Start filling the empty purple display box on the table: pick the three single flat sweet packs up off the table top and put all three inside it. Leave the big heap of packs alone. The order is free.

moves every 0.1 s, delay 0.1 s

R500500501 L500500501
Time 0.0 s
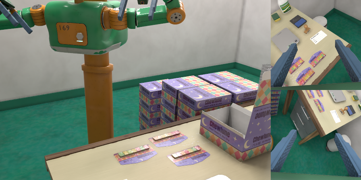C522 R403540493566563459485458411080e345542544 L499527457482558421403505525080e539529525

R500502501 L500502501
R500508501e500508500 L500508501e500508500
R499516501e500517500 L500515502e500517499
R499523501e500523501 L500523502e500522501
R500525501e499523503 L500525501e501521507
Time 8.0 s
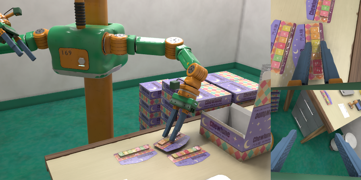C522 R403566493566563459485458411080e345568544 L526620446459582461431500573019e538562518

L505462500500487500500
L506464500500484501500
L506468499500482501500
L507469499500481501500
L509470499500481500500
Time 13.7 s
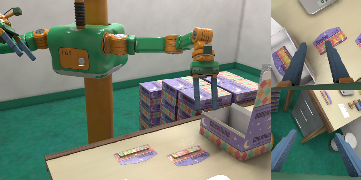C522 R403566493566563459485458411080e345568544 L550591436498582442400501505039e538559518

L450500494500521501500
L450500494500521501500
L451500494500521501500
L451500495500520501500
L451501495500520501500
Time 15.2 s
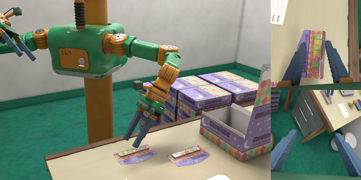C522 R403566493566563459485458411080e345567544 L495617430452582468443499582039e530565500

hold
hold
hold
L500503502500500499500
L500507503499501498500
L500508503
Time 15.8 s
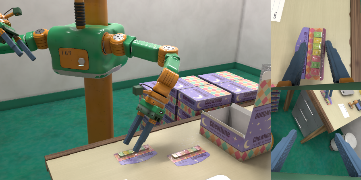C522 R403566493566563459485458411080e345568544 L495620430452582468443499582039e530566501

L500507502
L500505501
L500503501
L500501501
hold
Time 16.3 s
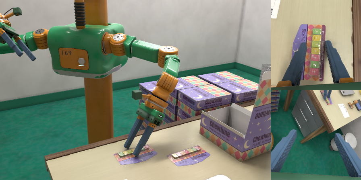C522 R403566493566563459485458411080e345568544 L496623431453582468444501583039e530567501

hold
L499500501500500500461
hold
hold
L500499501
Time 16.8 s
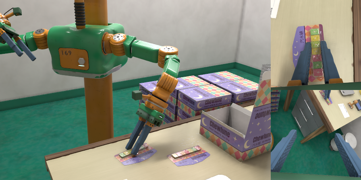C522 R403566493566563459485458411080e345568544 L496624431453582468444500583019e530567501

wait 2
L501498501
L507491503500499500500
L516482504500498500500
L525473505500493500500
L530468505500488500500
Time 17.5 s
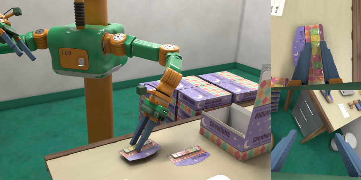C522 R403566493566563459485458411080e345568544 L500619431454582467442500581019e531565502

L531468505500483500500
L528471505500481500500
L528473504500480500500
L529475504500480500500
L531478505500479500500
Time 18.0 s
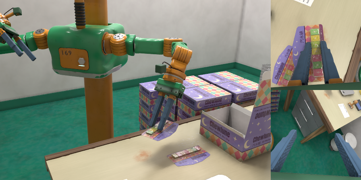C522 R403566493566563459485458411080e345568544 L516603433466582454419500559019e536560511

L532480505500479500500e504498511
L534482505500480500500e503500508
L535484506500480500500e502500507
L537488507500480500500
L538491507500480500500
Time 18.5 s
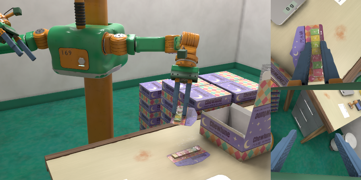C522 R403566493566563459485458411080e345567544 L534594435485582445403500526019e538558517

L539494507500479499500
L539497507500479499500
L540500508500479499500
L540502508500480499500
L539503508500480499500
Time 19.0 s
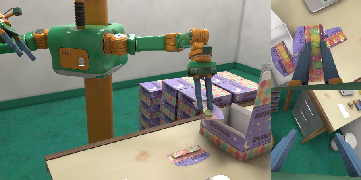C522 R403566493566563459485458411080e345568544 L554592438505582443401499490019e538557520

L539504508500480499500
L541505509500480499500
L542505509500482499500
L538504508500488499500
L530503506500493499500
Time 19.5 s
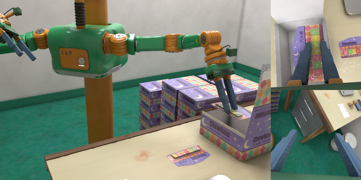C522 R403566493566563459485458411080e345568544 L575594442523582448409499458019e538557518

L517502504
hold
hold
L499499501
hold
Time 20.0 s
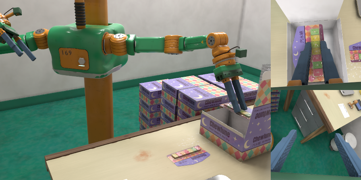C522 R403566493566563459485458411080e345568544 L582595443526582449411500454019e537558514

L499502500
L500513498500501500500
L501525496
L502536496500501500500
L501541496500501500500
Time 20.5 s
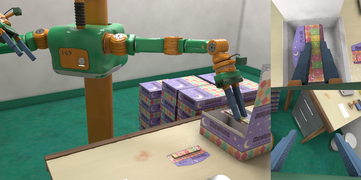C522 R403566493566563459485458411080e345568544 L582603442525582449410500455019e537559514

L500538499
L500531501
L499522502
L499514502
L499507501
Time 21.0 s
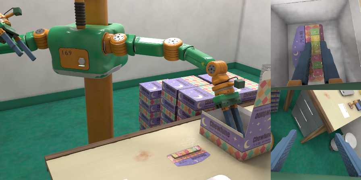C522 R403566493566563459485458411080e345568544 L582619441525582448410500456019e536562511

hold
hold
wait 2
L499499501500500500532
hold
hold
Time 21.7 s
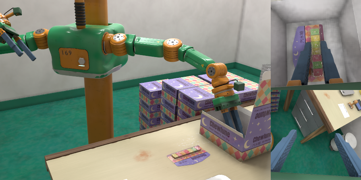C522 R403566493566563459485458411080e345568544 L582621441525582449410500456029e536562511

hold
L499497501
L499483501
L499467501
L499452501499500499500
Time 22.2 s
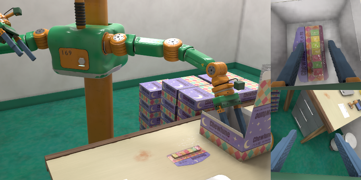C522 R403566493566563459485458411080e345568544 L582618441525582449410500456051e536562511

L497446501499501499500
L492446499499506500500
L485454497500511500500
L473468493500516500500
L465480491499519500500
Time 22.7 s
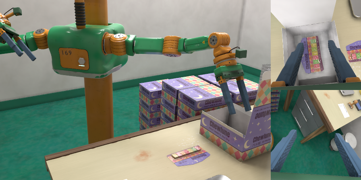C522 R403566493566563459485458411080e345568544 L579593440521582447407500464051e535559509

L460493489499520500500
L457503490499521500500
L457512490500521500500
L459517492500521501500
L462523492500521501500
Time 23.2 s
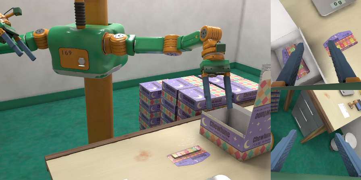C522 R403566493566563459485458411080e345568544 L560590435503582443400501497051e536558512

L465527493500521501500
L469530494500521501500
L471532496499521501500
L474535496499518501500
L477536497500515500500
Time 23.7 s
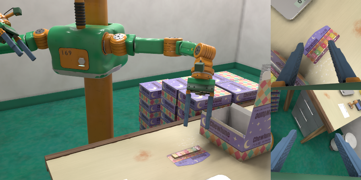C522 R403566493566563459485458411080e345568544 L543605431482582445406501533051e536560512

L484533498500509500500
L492526500
L497514501
L499505502
hold
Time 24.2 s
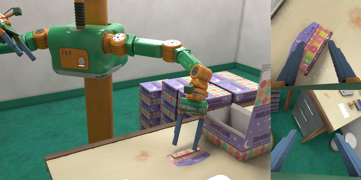C522 R403566493566563459485458411080e345568544 L536620430474581448411500546051e535563508

hold
hold
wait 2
L499498500
hold
hold
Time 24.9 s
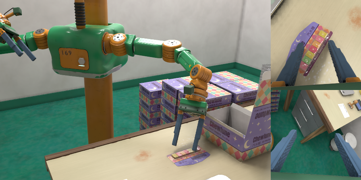C522 R403566493566563459485458411080e345568544 L536620429474582448411500546051e535563508

hold
L500503500501500500500
L500507499
L500508499
L500507499
L500505500
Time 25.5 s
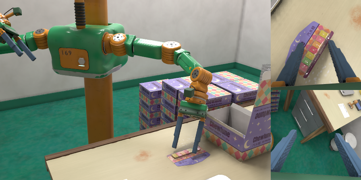C522 R403566493566563459485458411080e345568544 L536622429473582449411500546051e534564507

L499503501
hold
L500500501
L500500501
hold
hold
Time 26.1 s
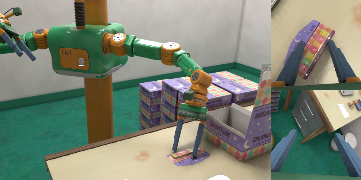C522 R403566493566563459485458411080e345568544 L536624429474582449411500546051e533565506

hold
L499500502
hold
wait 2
L500500501500501500460
L500500501500501500460
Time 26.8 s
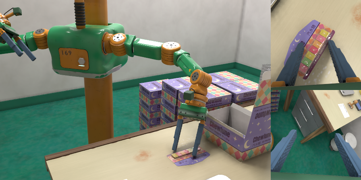C522 R403566493566563459485458411080e345568544 L536624429474582449411500546051e534564506

L500500501500500500460
L499500501500500500490
L499500501500500500491
L499500501500500500491
L500500501500500500490
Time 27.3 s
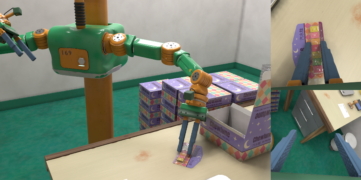C522 R403566493566563459485458411080e345568544 L536624429473582449411500546019e534565506

hold
hold
hold
L499500501
hold
L500494501
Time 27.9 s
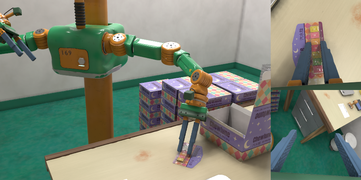C522 R403566493566563459485458411080e345568544 L536624429473582449411500546019e534565506

L501484502500499500500
L503471502500496500500
L504460502500491500500
L505455502500487500500
L506455502500483501500
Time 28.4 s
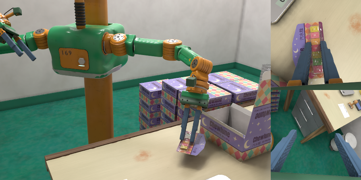C522 R403566493566563459485458411080e345568544 L538611429478582448408500538019e535562509

L507457502500482501500
L509457503499481500500
L516463506499481500500
L527473510499481500500
L536487513500480501500
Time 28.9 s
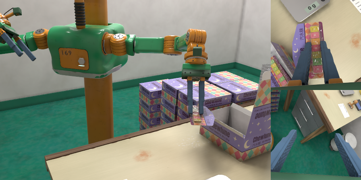C522 R403566493566563459485458411080e345568544 L544590431496582443400500507019e536558512

L540500515500480500500
L542508515500480499500
L543510516500480499500
L542510517500481500500
L541510517500483500500
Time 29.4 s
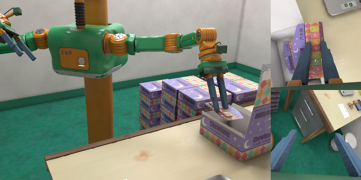C522 R403566493566563459485458411080e345568544 L566592438515582445404499472019e537557516

L537509515500486499500
L531508512500491499500
L520505508
L509502505
L502500502
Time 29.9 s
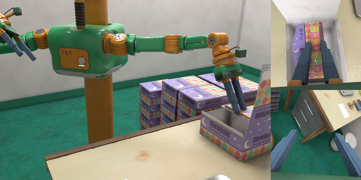C522 R403566493566563459485458411080e345568544 L581596443524582448410499457019e537557515

hold
hold
L498512501500499500500
L497525501
L496535502500499500500
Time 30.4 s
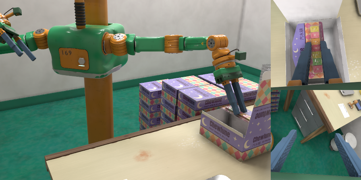C522 R403566493566563459485458411080e345568544 L581599443525582448410500456019e537557515

L496537502
L497535503
L498529502
L499520502
L499513502
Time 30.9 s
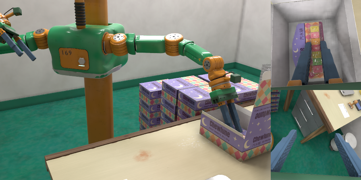C522 R403566493566563459485458411080e345568544 L580616443525582448410500456019e538558517

hold
hold
hold
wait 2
L499499500
hold
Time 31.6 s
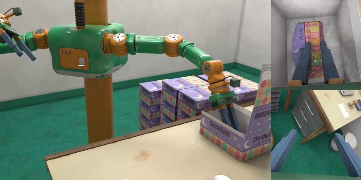C522 R403566493566563459485458411080e345568544 L580619443525582449410500456019e538559517

hold
hold
L499499501500500500519
hold
hold
hold
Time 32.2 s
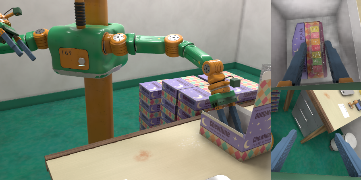C522 R403566493566563459485458411080e345568544 L580619443525582449410500455038e537559516

L500492501
L500479501
L498465502
L495455505e502496509
L490451509
